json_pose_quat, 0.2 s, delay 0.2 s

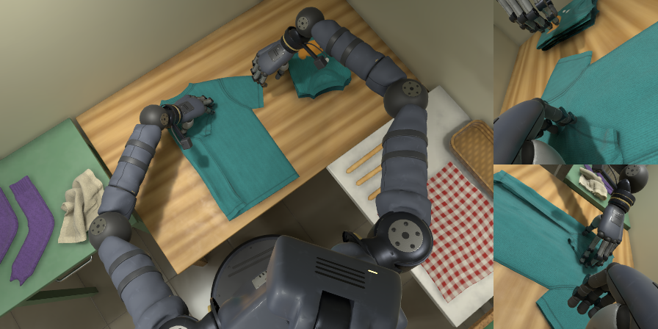R 612 -242 904, 0 0 -100, -1 100 0, 29, tips 15 25 124, 21 69 126, 4 69 125, -13 70 122, -28 72 110. L 618 0 817, 1 -4 -100, -30 95 -4, 96, tips 15 13 122, 21 -101 126, 4 -108 125, -13 -104 122, -28 -100 105. Base. Camera 145 68 1990, 23 -12 -96, -43 -90 0
{"right": {"position": [0.612, -0.242, 0.904], "rotation": [0.001, -0.003, 1.000, -0.002], "gripper": 0.029, "thumb": [0.015, 0.025, 0.124], "index": [0.021, 0.069, 0.126], "middle": [0.004, 0.069, 0.125], "ring": [-0.013, 0.070, 0.122], "little": [-0.028, 0.072, 0.110]}, "left": {"position": [0.618, 0.000, 0.817], "rotation": [0.003, -0.152, 0.988, -0.019], "gripper": 0.096, "thumb": [0.015, 0.013, 0.122], "index": [0.021, -0.101, 0.126], "middle": [0.004, -0.108, 0.125], "ring": [-0.013, -0.104, 0.122], "little": [-0.028, -0.100, 0.105]}, "base": [0.000, 0.000, 0.000]}

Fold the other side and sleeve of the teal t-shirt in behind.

{"right": {"index": [0.021, 0.069, 0.125], "ring": [-0.013, 0.069, 0.121]}, "left": {"position": [0.619, -0.003, 0.817], "rotation": [0.004, -0.151, 0.988, -0.019], "gripper": 0.095, "thumb": [0.016, 0.013, 0.122], "index": [0.021, -0.106, 0.124], "middle": [0.004, -0.107, 0.125], "ring": [-0.013, -0.107, 0.122], "little": [-0.028, -0.105, 0.102]}}
